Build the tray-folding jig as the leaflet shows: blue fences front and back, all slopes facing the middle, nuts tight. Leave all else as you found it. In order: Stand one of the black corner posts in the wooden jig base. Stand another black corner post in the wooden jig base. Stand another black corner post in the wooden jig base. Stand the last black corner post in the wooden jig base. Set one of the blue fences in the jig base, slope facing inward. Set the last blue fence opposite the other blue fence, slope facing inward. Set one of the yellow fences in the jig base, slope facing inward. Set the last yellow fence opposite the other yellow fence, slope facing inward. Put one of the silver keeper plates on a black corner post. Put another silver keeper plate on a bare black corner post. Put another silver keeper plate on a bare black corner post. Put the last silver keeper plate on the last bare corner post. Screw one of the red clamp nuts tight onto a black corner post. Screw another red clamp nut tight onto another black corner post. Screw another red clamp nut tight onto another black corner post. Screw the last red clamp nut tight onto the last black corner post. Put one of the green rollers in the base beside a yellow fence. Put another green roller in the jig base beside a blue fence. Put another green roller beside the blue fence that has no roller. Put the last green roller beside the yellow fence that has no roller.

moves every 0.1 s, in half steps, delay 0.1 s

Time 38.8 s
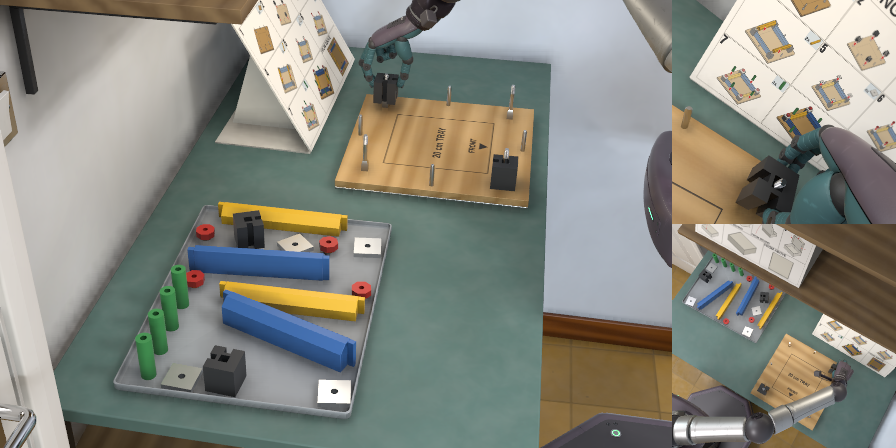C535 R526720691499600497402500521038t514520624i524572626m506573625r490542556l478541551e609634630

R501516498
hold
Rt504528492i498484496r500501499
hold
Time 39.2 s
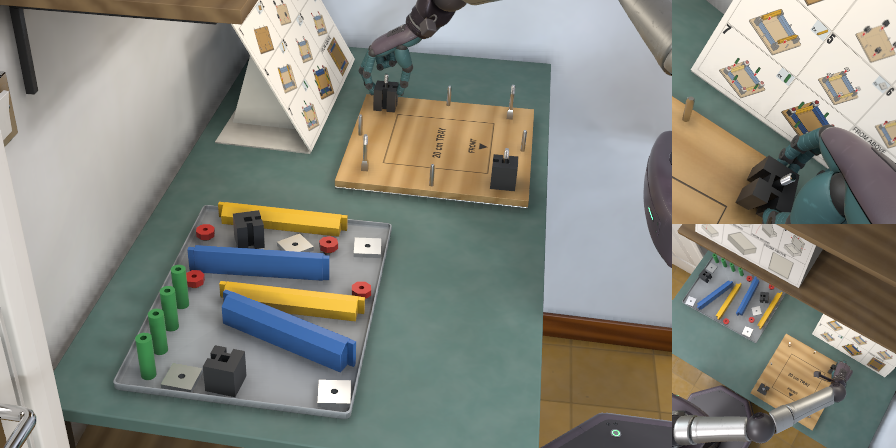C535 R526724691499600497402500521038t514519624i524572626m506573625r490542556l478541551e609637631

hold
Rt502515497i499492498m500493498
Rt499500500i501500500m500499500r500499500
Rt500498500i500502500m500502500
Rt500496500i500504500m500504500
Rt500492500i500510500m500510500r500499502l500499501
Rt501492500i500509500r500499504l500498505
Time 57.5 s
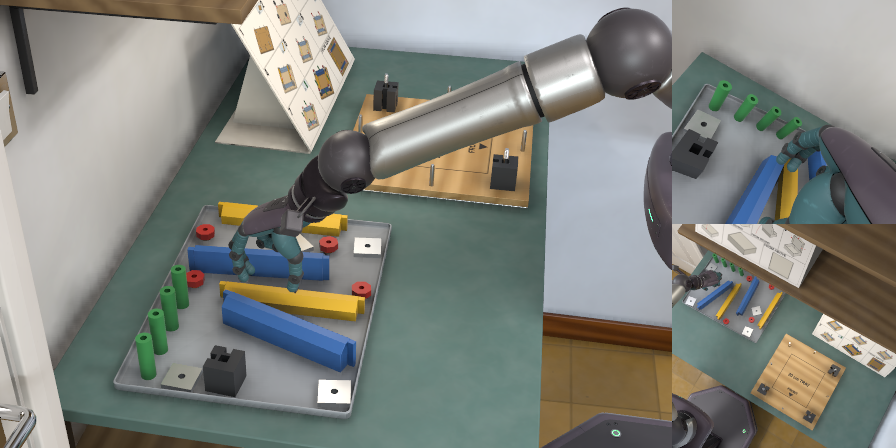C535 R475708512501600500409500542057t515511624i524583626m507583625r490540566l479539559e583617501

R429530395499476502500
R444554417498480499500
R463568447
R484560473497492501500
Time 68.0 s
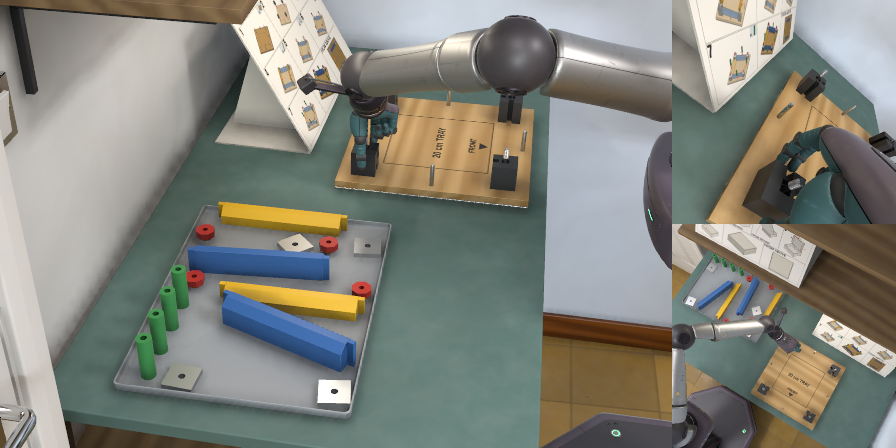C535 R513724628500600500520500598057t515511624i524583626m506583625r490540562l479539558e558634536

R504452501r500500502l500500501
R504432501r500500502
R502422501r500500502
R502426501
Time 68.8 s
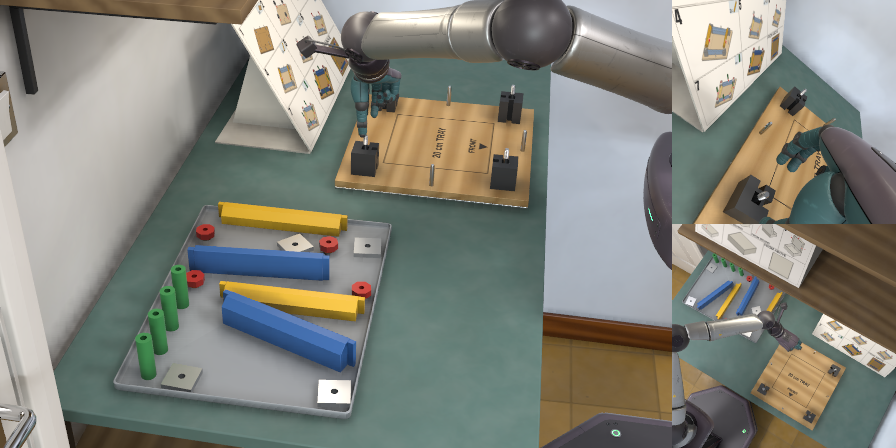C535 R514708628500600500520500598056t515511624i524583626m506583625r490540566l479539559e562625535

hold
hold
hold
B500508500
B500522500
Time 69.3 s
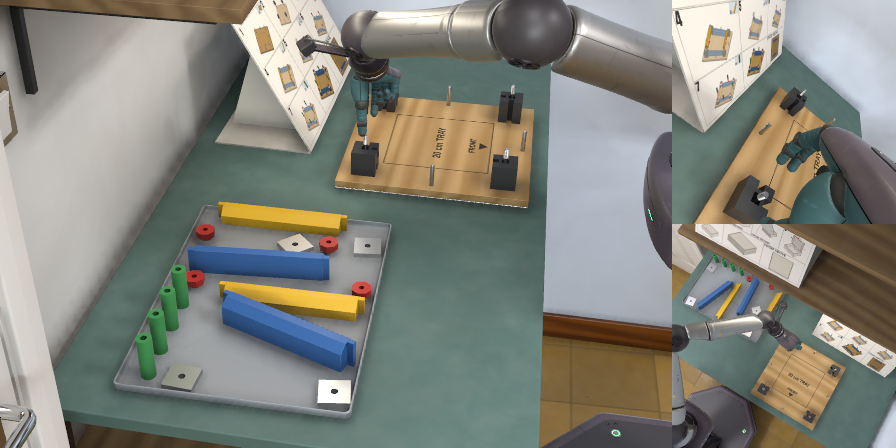C535 R514707628500600500520500598056t515511624i524583626m506583625r490540566l479539559e562624535

B501538500
B501550500
B501556500
B501555500
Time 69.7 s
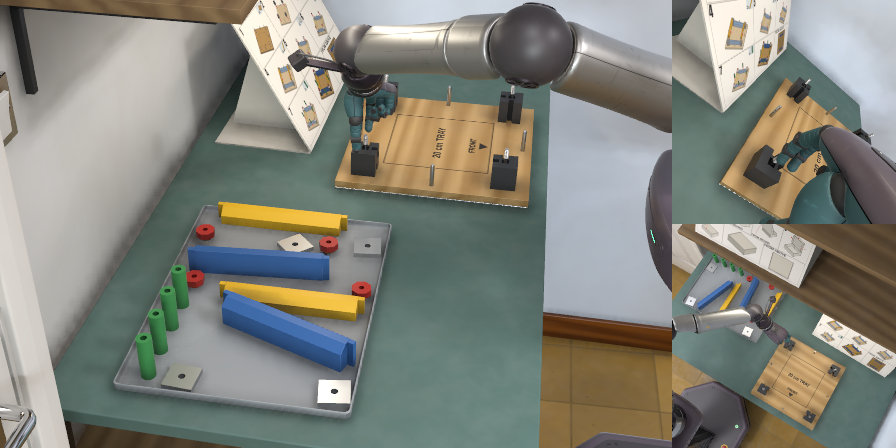C535 R510708611500600500520500598056t515511624i524583626m506583625r490540566l479539559e559624521

B501549500
B501539500
B501526500
hold
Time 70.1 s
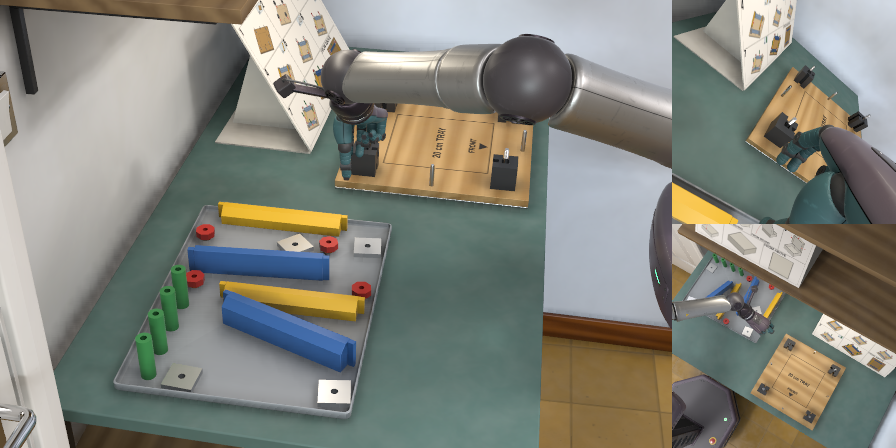C535 R506707591500600500520500598056t515511624i524583626m506583625r490540566l479539559e555625500

hold
hold
hold
hold
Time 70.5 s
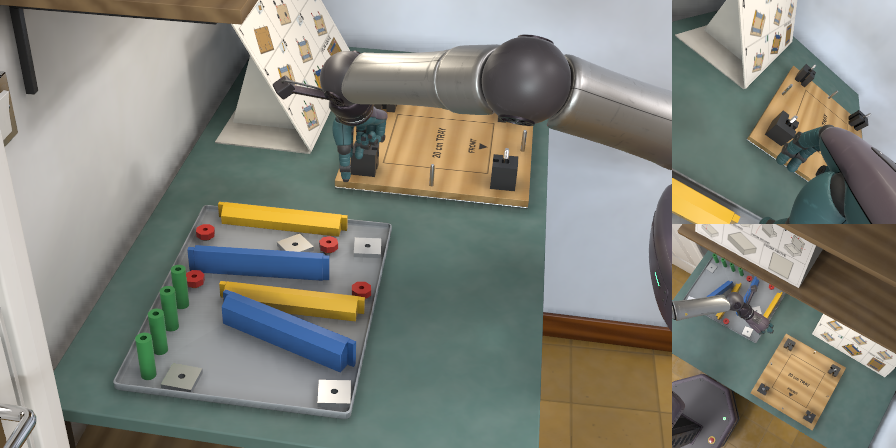C535 R506708591500600500520500598056t515511624i524583626m506583625r490540566l479539559e554625498

hold
hold
hold
R493502477500504500500t500505500i500495500m500495500
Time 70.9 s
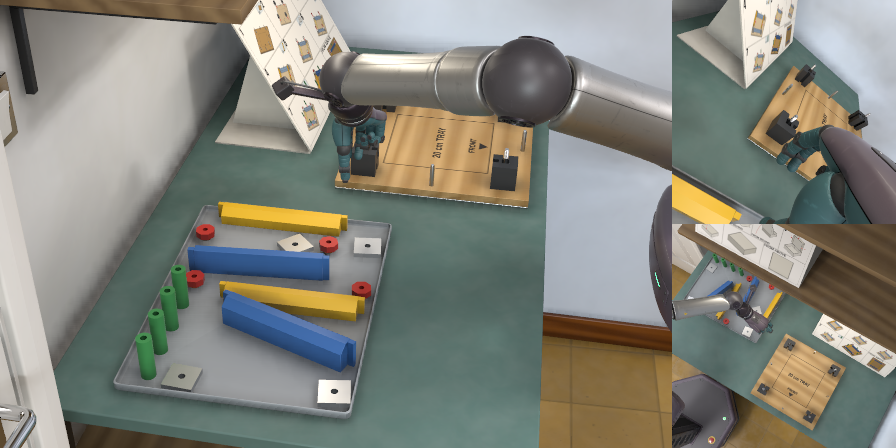C535 R506707590500600500520500598056t515511624i524583626m506583625r490540566l479539559e554624497

R482504449500506500500
R468508415500510500500t500505500i500495500m500495500
R460512395500514500500t500504500i500495500m500495500
R456514383500516500500t501500500i500499500m500499500
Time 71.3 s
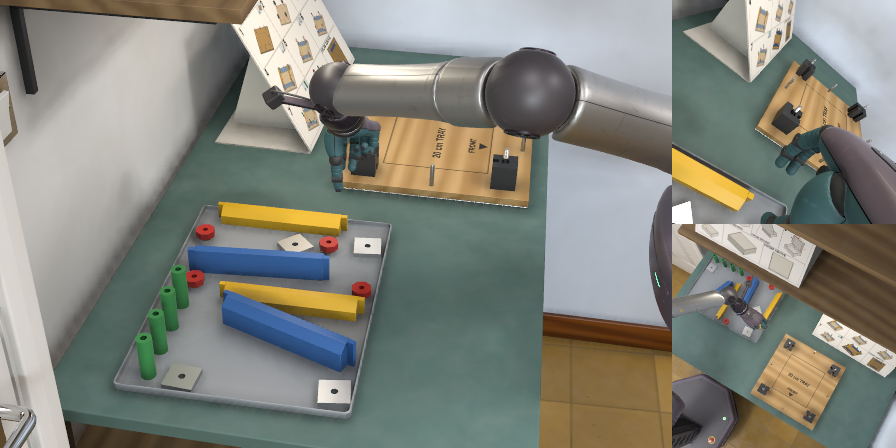C535 R502708581500600500524500597046t515516624i524577626m506577625r490540566l479539559e555626493

R453514378500516500500t501508499i499495499m500496499r500500499l500500499
R452514377500516500500t500502500i500499500m500499500r500499500l501500500
R452514375500518500500t500507499i500495499m500496499r500500499l500500499
R452514375498518499500t499499500i500501500m500500501r500500501l500500501
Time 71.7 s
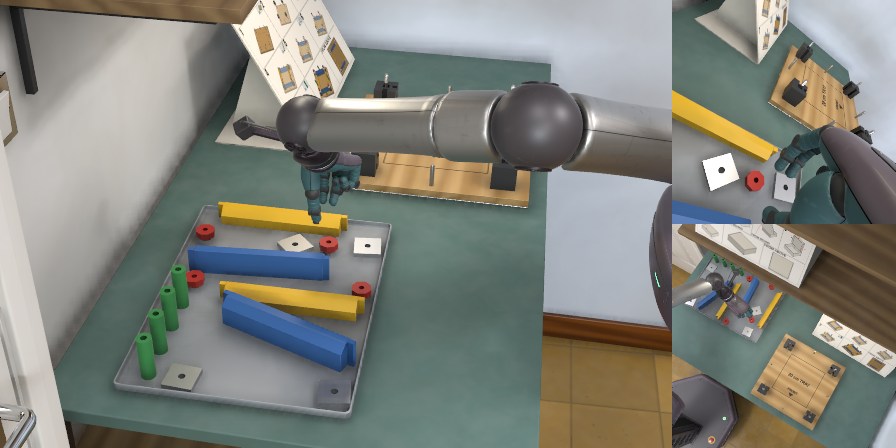C535 R495711563500600500532500595038t516521624i523574625m506574625r490540565l479539559e556632484

R454512376498518499500
R453514378498516499500e492548487
R453514378500516500500
R453516378499516502500
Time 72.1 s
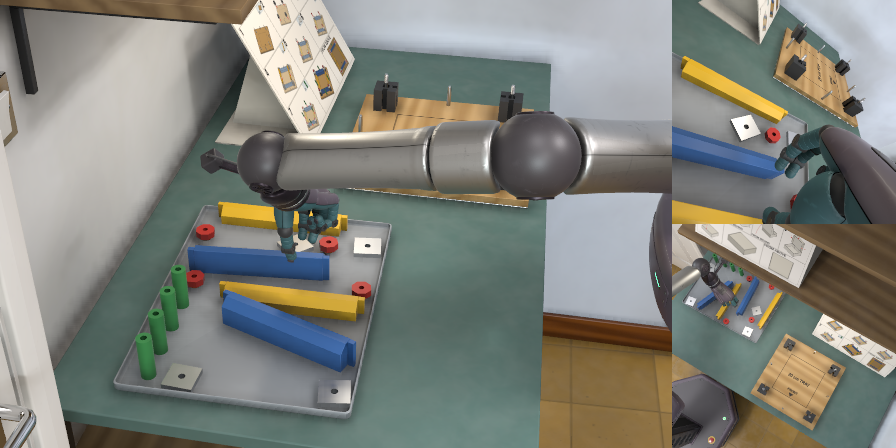C535 R485713539500600500543499590039t515520624i523574625m506574626r490540566l478539560e555638480

R456520383499516502500
R464530407497512501500
R476536435498508499500
R488528466
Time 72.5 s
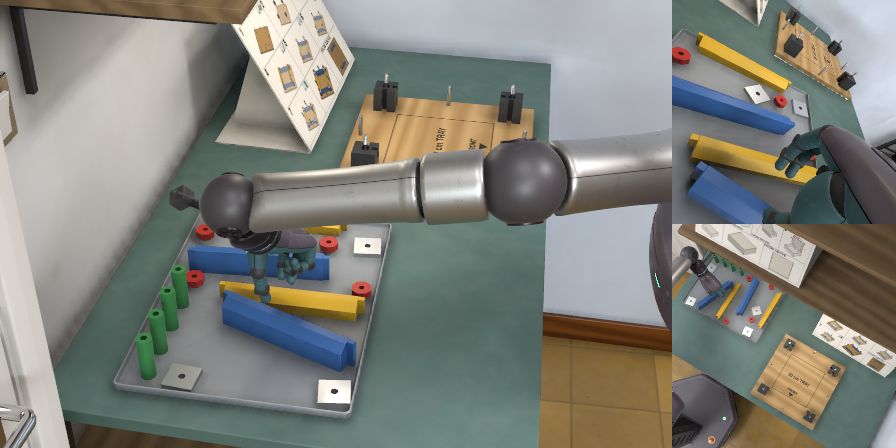C535 R478718520500600501550500586039t515520624i523574625m506574626r490540566l478539560e553647481

R496514486
R501504496
hold
hold
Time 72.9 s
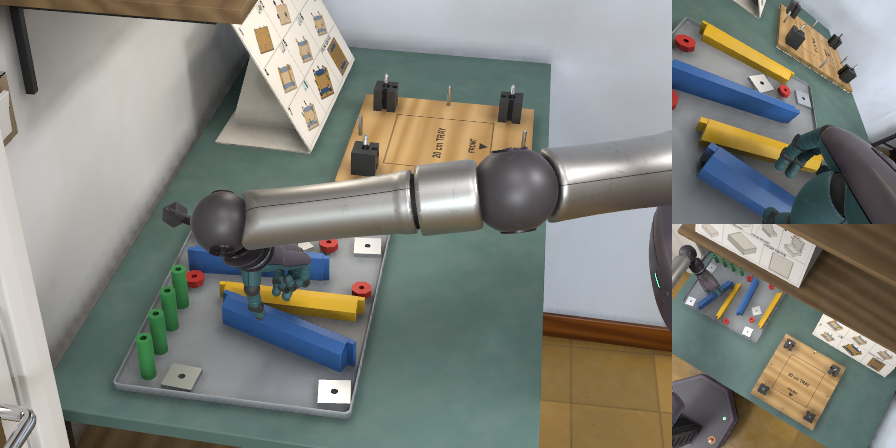C535 R477721517500600500551500586039t515520624i523574625m506574626r490540566l478539560e551652483

hold
R503508503
R503518503499502502500
R503532503
R501538503
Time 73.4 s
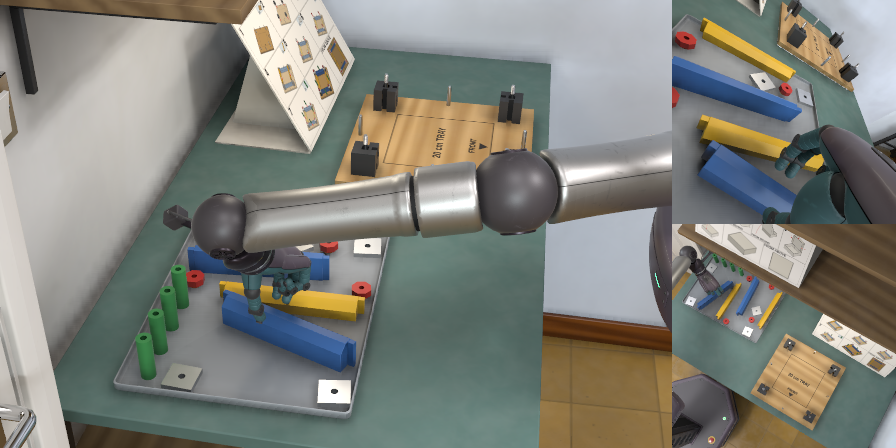C535 R477723517500600500552500586039t515520624i523574625m506574626r490540566l478539560e551652483

R501540503
R503534503
R504522501
hold
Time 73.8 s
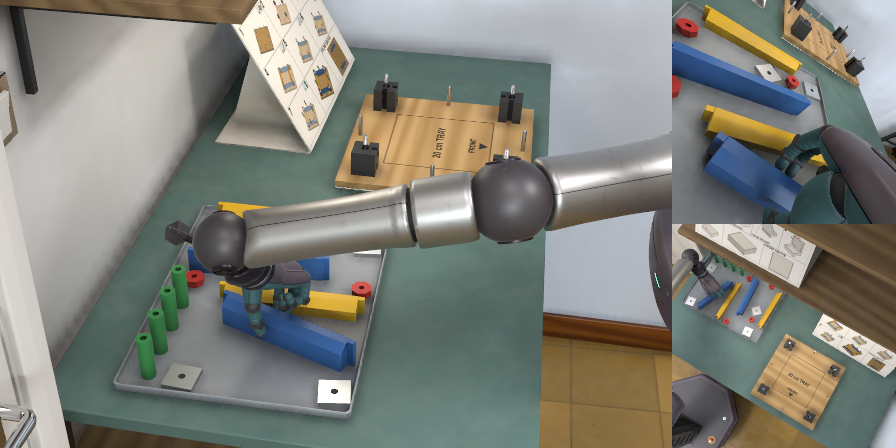C535 R477729517500600500552500585039t515520624i523574625m506574626r490540566l478539560e551656484

hold
hold
Rt500505500i500494500m500493499
Rt500511500i500488500m500487499
Ri500488500m500487499
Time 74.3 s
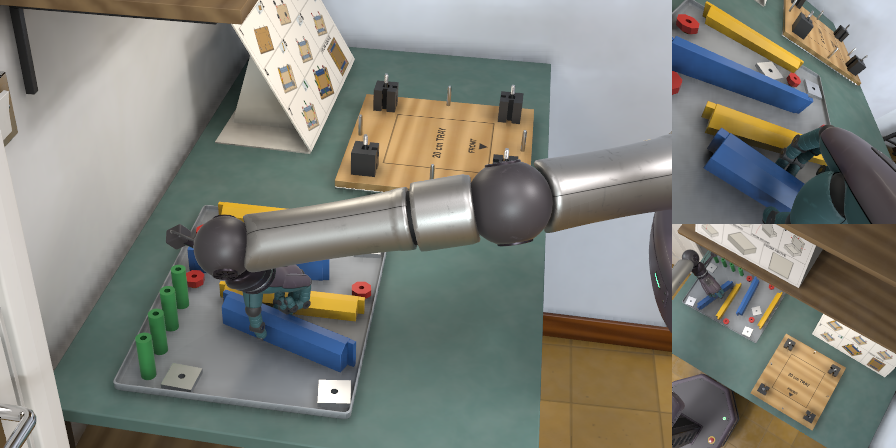C535 R477730517500600500552500585037t515521624i523573625m506573626r490540566l478539560e551657484

Rt500509500i500495500m500495500
Rt501503499
Rt502515496i499494498m499494497r500500497l501500498
Rt503524491i498488495m499488494l501500497
Rt503527490i498486495m499486494r500500497
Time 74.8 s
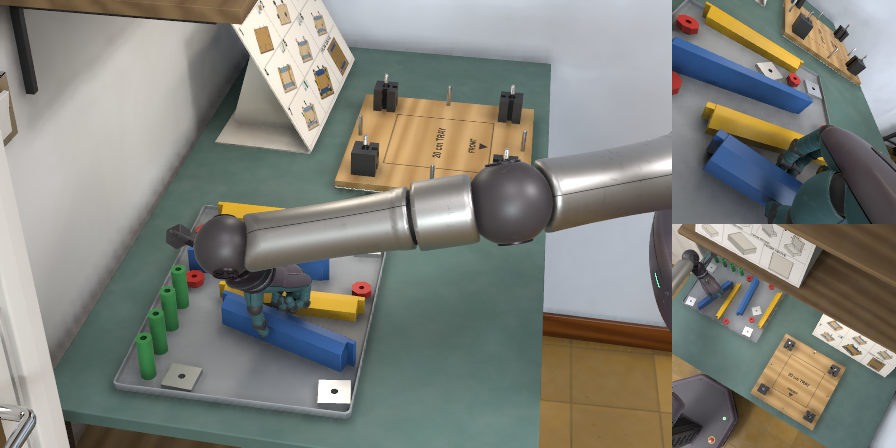C535 R477730517500600500552500585023t515527624i524565626m507565626r490540566l479539560e551657484

R501494503t503527490i498485495m499485494r500500497l501500497
R501470503r500500497
R503440503r500500497l501500498
R505402504r500500497l500500498
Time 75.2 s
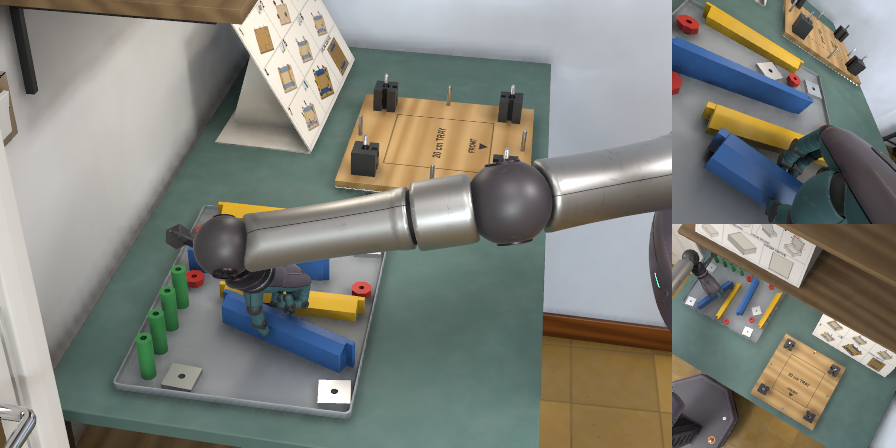C535 R477729517500600500552500585021t515528624i523564625m506564625r490540562l479539556e551656484

R506378508500496500500
R512370527500490500500t502527490r500501497l500500498e519428481
R519378549500480500500e526420475
R528412578500470500500e532424469
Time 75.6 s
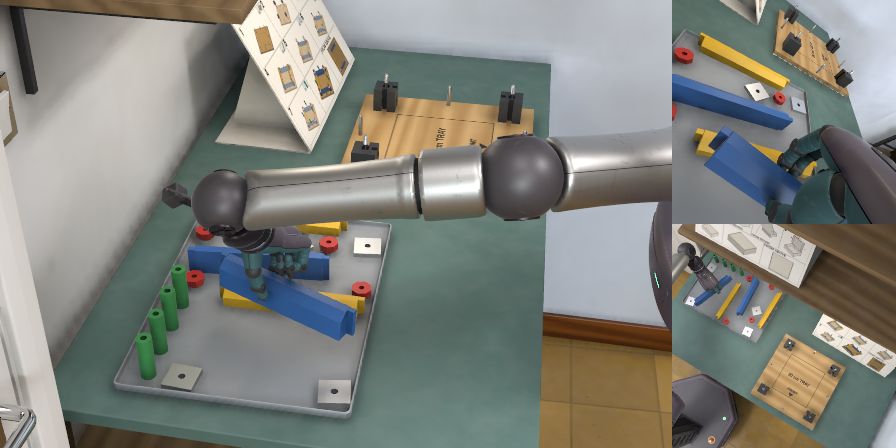C535 R477711519499600500550500586021t515528624i523564625m506564625r491540559l479539554e553645482

R535446599500460500500r499501499l500501499
R541476614501454498500
R542490616503452499500
R542496618502452501500r500501499l500501499
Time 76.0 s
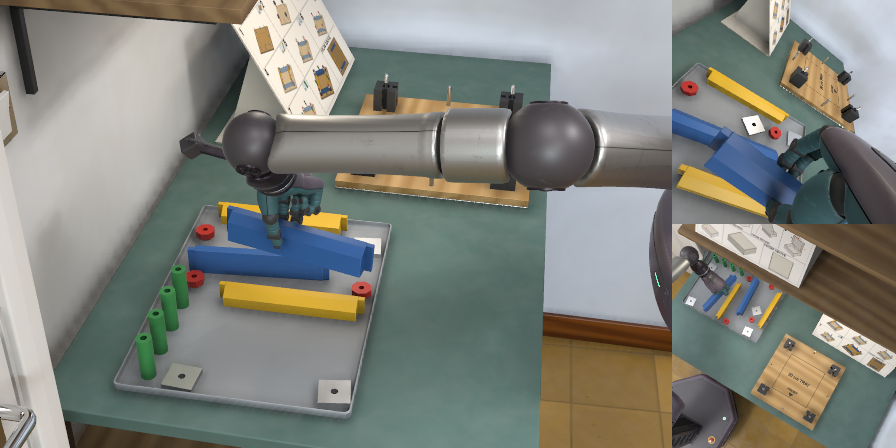C535 R482700533500600499532501595021t515528624i523564625m506564625r490541557l479540552e558632477

R542500616502452501500
R543500619502452501500
R543498619502452501500
R542498618500452500500
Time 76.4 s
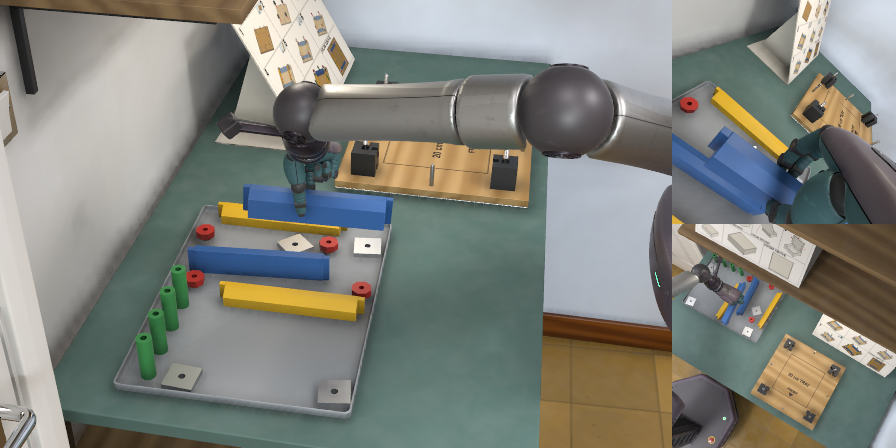C535 R488700553500600499504501600021t515528624i523564625m506564625r490542556l478541551e562622479

R541498620500452500500
R541498620500452500500
R542498618502452501500
R542496618502452501500
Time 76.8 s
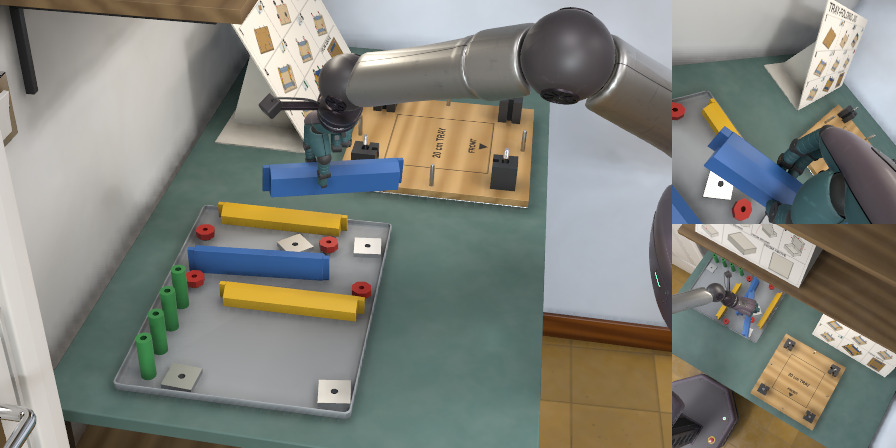C535 R495700573500600499476501597021t515528624i523564625m506564625r490542556l478541551e563611492

R542496618502452501500
R542496618500452500500
R542496618499452502500
R540496617499452502500
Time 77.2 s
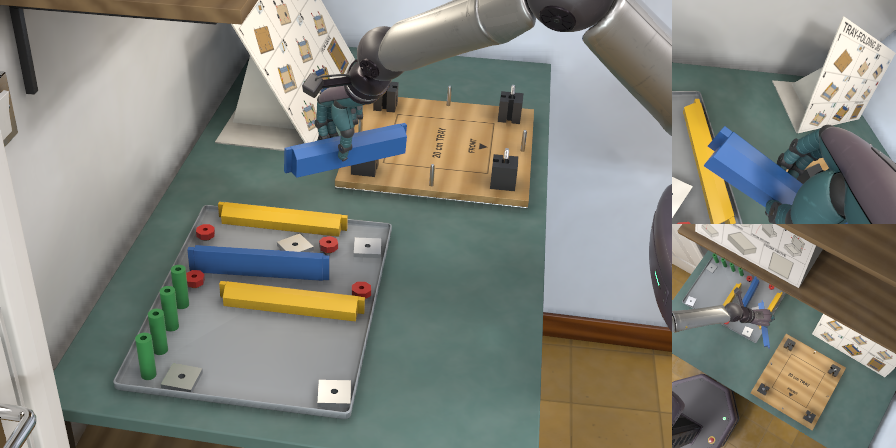C535 R501700593501600499450501586021t515528624i523564625m506564625r490542556l478541551e567601515

R540494617501452503500
R540494617501452503500
R540494617501452503500t501527490i498486496r500501499l500501499
R540494617501452503500
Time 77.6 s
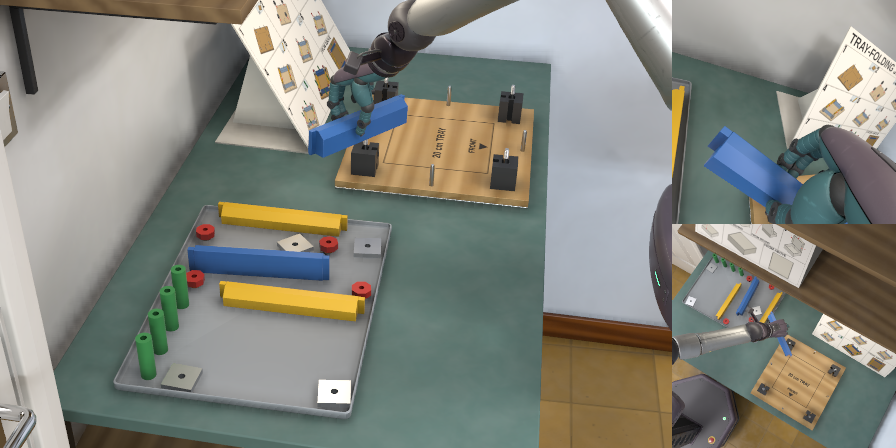C535 R508701613501600499428501569021t515528624i523564625m506564625r490542556l478541551e580596545

R540494617499452502500
R542494618499452502500e575564626
R542498618499452502500
R541508614500452500500
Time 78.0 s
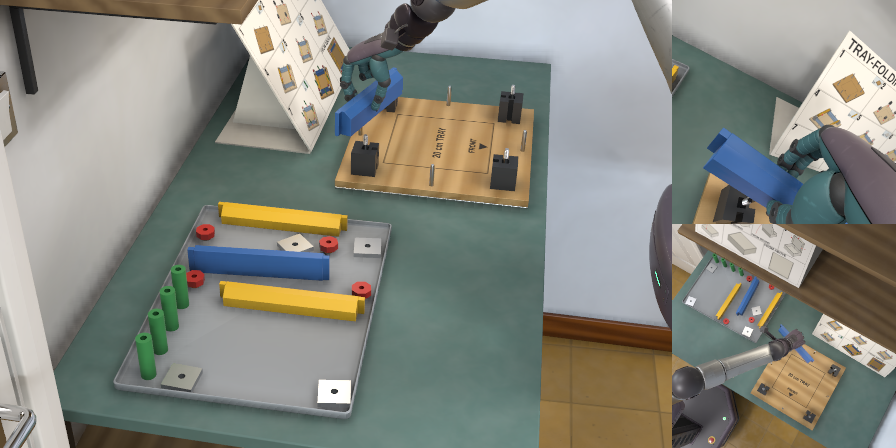C535 R514700633501600500411501546021t514528624i523564625m506564626r490543555l478542550e595603570

R539520607502456501500
R529542574502468501500
R519556538
R507546509
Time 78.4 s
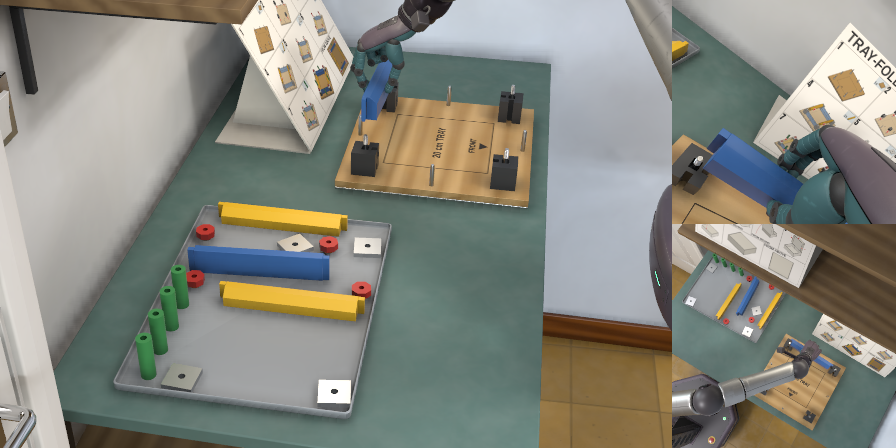C535 R520703651501600500403501523021t514528624i523564625m505564626r490543555l478542550e601619585

hold
R501504498
hold
hold
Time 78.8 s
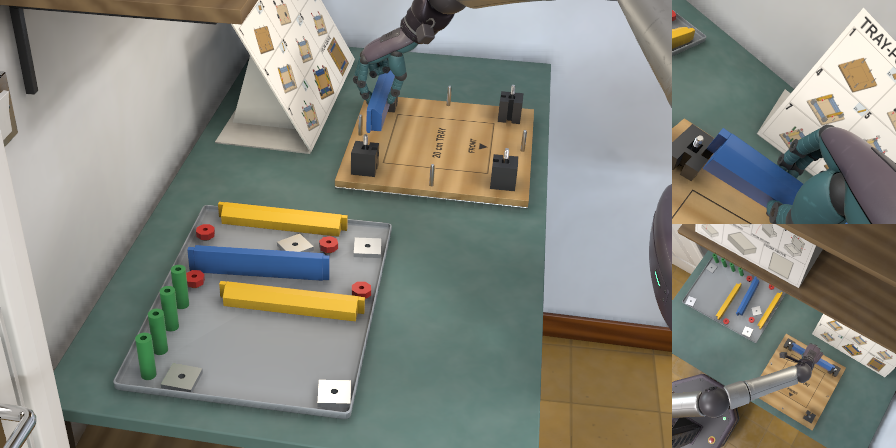C535 R521710652500600500402500520021t514528624i523564625m505565626r490543555l478542550e601624588

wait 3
R499496496
hold
hold
R501496496
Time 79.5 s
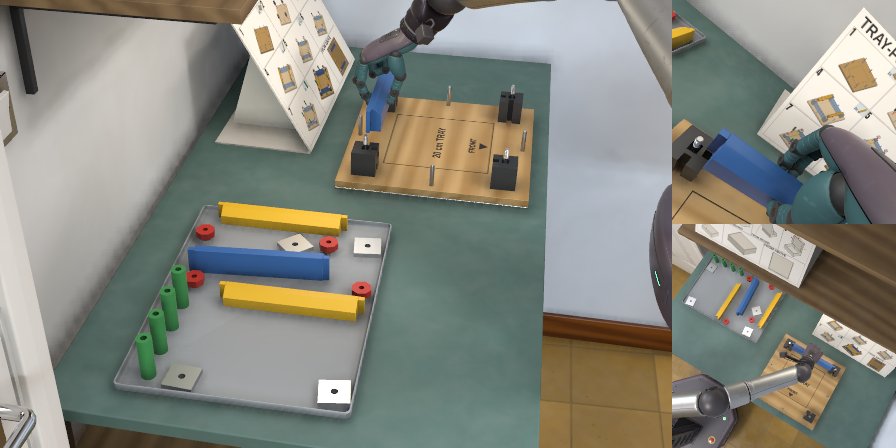C535 R521710652500600500402500520021t514528624i523564625m505565626r490543555l478542550e601624588

hold
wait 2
R503506499499500502500
R503516499
R503524499
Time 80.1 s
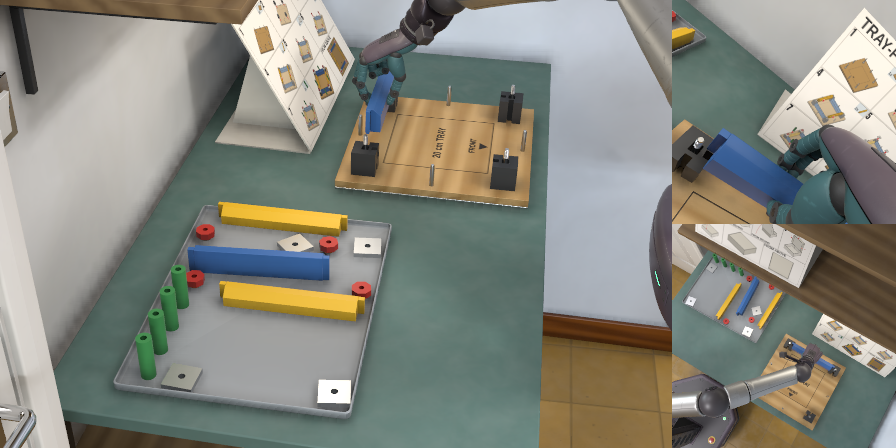C535 R521710652500600500402500520021t514528624i523564625m505565626r490543555l478542550e601624588

R501522498
R502512501
R503506503
R503502503502500501500
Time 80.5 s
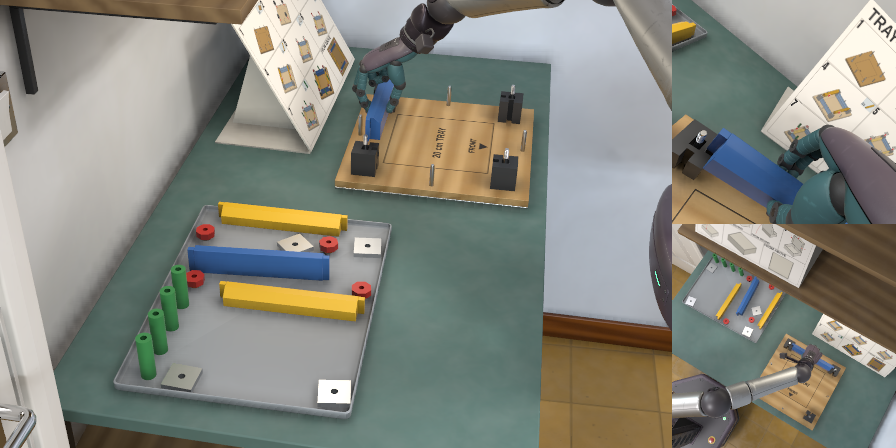C535 R521714652499600499402500520021t514528624i523564625m505565626r490543555l478542550e601626589

R504502501
R503502499504500499500
R501504496m500485493
R500506494507500498500
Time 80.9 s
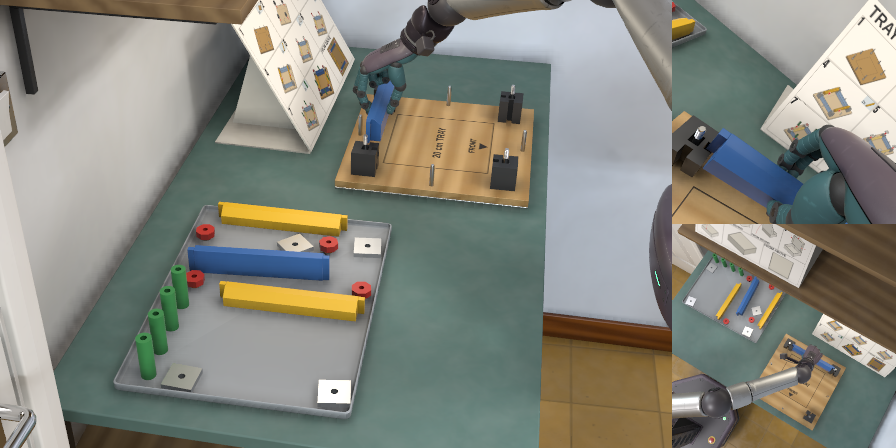C535 R521715653500600501402499520021t514528624i523564625m506565626r490543555l478542550e601627589

R500508494
R500506494504500499500
hold
hold
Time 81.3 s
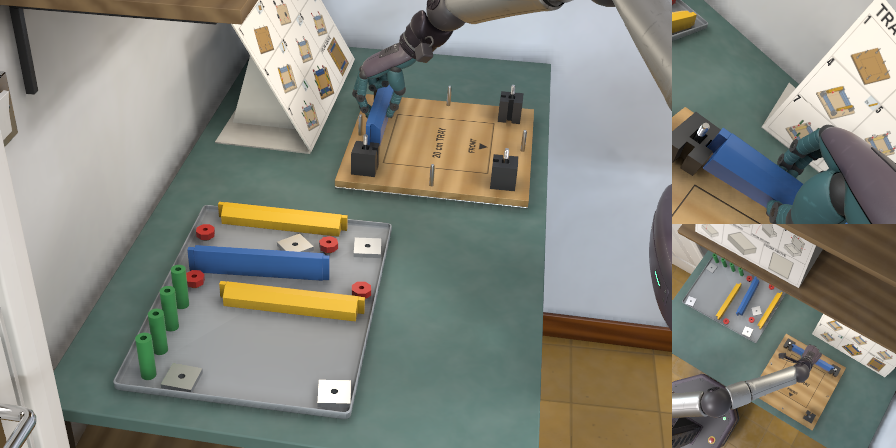C535 R521717653500600503402500520021t514528624i523564625m506564626r490543555l478542550e601626589

hold
R501512498
R501528498
R501540498
R501538498
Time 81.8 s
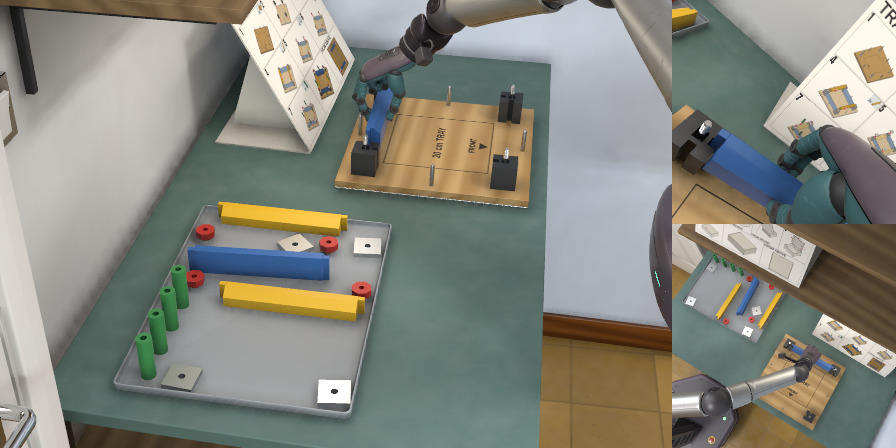C535 R521719652500600503402500520021t514528624i523564625m506564626r490543555l478542550e601627590

R503530497
R503522497
hold
hold
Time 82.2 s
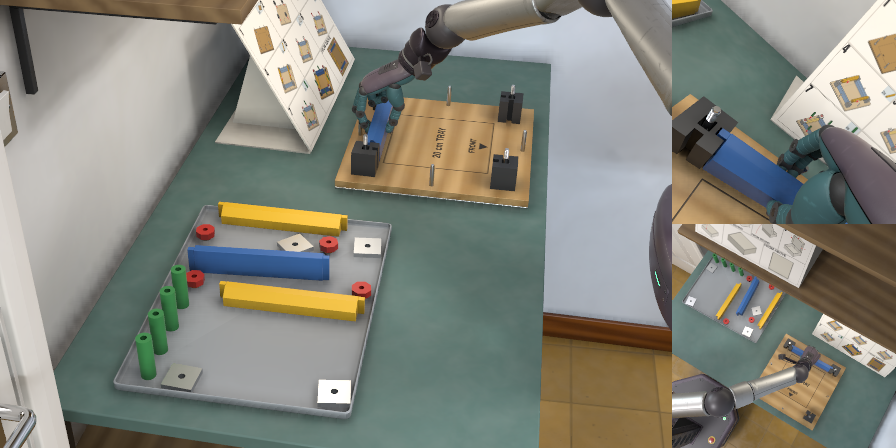C535 R521725652500600503402499520021t514528624i523564625m506565626r490543555l478542550e600631591

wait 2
R501498498t501514496i499493498m500492497
Rt499500500i500499500m500499500
Rt500498500i500502500m500502500
Rt500497500i500504500m500504500
Rt501495500i500507500m500507500r500499502l500499501
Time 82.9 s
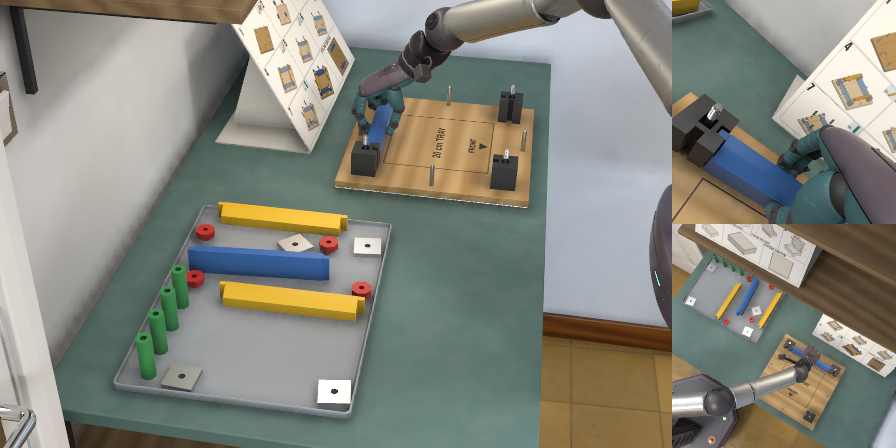C535 R520726653500600504402499520025t514526624i523566626m506566626r490543555l478542550e600632591

Rm500506500r500498506l501497503
Rt501498500i501503500m500503500r500499505l500498504
Rr500497504l501498506
Rr500499505
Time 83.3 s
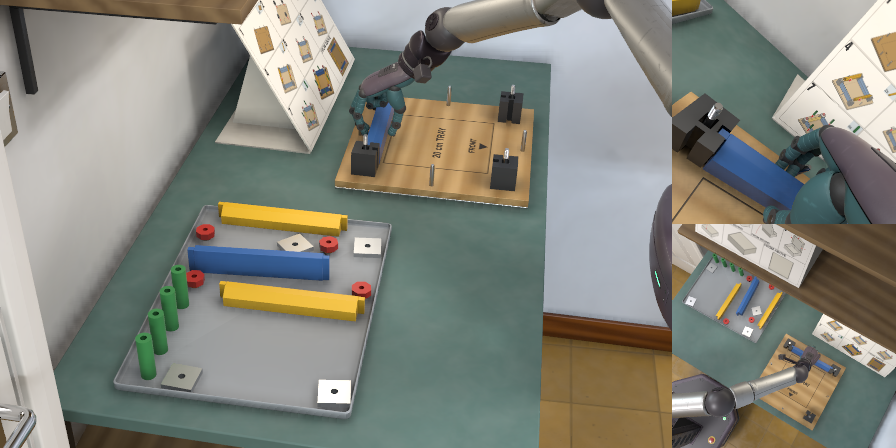C535 R521726653500600504402499520035t515522624i523572626m506572626r490541560l478540554e600632591

Rl501500504
R503482497l500500502
R503456497r500500502l500500502
R498424489500504500500
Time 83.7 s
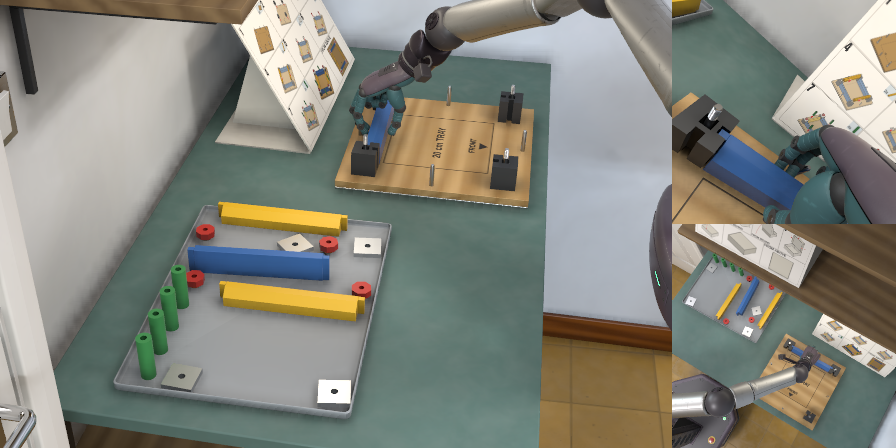C535 R521725652500600504402499520034t515522624i524571626m506572626r490540565l479539559e600631591

R490400473500512500500
R476404447500522500500
R464432420500534500500
R456464402498542499500
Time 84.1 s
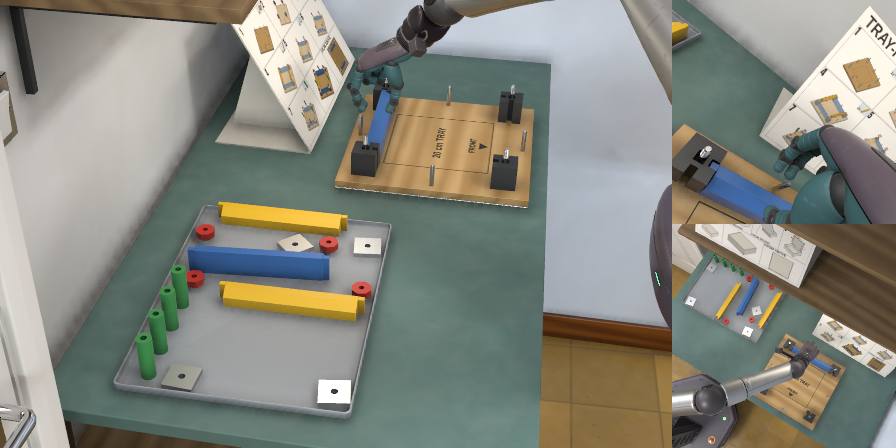C535 R519712649500600504403499526034t515522624i524571626m506572626r490540566l479539560e600620585

R451486392498546499500
R449494389500548500500
R450496387500548500500
R451496390499548502500
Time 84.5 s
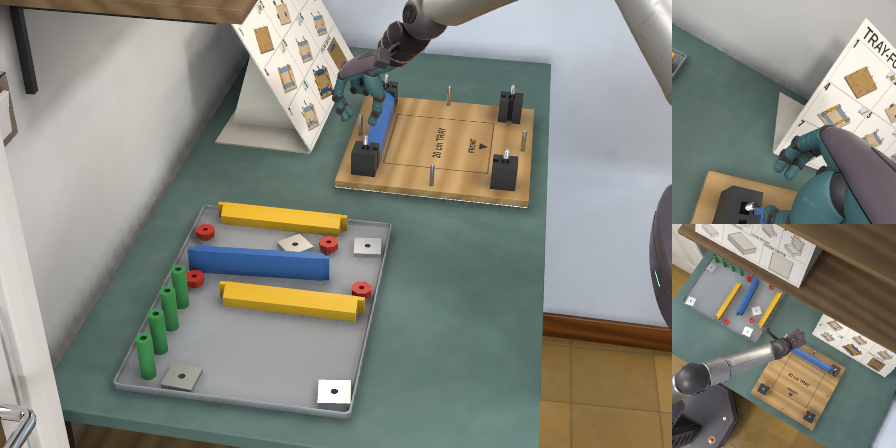C535 R510708629501600502415500552034t515522624i524571626m506572626r490540566l479539560e589607569

R451496390499548502500
R451496390500550500500
R449496389500550500500
R448496389500548500500
